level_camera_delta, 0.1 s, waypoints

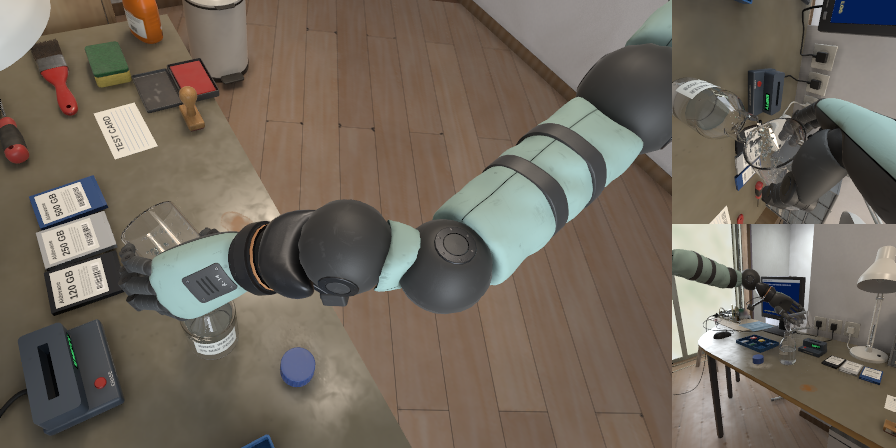R -117 469 264, -44 55 71, -71 27 -65, 61, tips 15 11 124, 24 86 125, 5 87 126, -14 86 122, -35 78 109. Camera 653, 10 82 57, 99 -12 0

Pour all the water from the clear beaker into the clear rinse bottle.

R503496494509490511486t503538491i498479498m500486498r500495500l500500500
